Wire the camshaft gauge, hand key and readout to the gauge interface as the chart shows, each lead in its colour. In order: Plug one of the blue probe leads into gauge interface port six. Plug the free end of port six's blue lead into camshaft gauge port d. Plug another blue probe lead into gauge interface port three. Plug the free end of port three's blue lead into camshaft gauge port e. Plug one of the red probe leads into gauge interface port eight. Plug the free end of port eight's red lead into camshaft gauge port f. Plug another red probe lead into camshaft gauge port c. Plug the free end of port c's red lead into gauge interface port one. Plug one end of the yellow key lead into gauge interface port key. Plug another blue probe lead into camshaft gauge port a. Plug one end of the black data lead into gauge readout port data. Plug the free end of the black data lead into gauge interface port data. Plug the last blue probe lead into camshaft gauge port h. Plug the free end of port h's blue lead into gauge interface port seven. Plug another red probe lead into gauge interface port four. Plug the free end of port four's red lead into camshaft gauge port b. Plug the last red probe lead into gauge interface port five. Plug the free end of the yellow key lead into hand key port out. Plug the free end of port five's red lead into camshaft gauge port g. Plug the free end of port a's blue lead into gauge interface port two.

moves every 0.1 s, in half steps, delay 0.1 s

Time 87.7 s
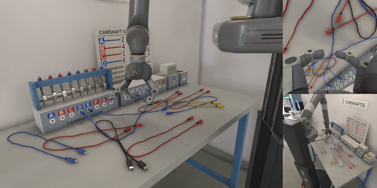C519 R495575446499600504405498532029t500473658i530625657m500525660r470624657e515409435

R545496565500578500500
R550494565500578500500
R554494566500578500500
R556496565498578501500
R559496562498578501500
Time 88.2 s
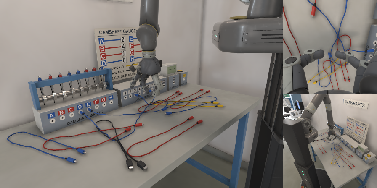C519 R508574464501600503454498589029t500473658i530625657m500525660r470624657e522408447

R565494560500578500500
R568494557500578500500
R569496554500578500500
R571496552500578500500
R574496549501578502500
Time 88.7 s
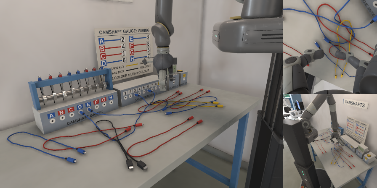C519 R527573480502600501528499596029t500473658i530625657m500525660r470624657e534407460

R576496544501578502500
R576494537501578502500
R573494534500578500500e557494529
R572496530500578500500e553496526
R572496530502578499500
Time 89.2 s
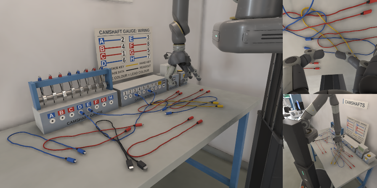C519 R547571491501600499587499550029t500473658i530625657m500525660r470624657e549406470

R571496535502576499500
R567498553503570501500
R559504575501560502500
R537514591500538500500
R511524600499516498500
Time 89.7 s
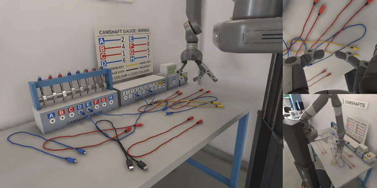C519 R565571506500600500599500487029t500473658i530625657m500525660r470624657e561407477

R485532598502504499500
R468536593502500499500
R463536584e467560528
R462532574
R471526558
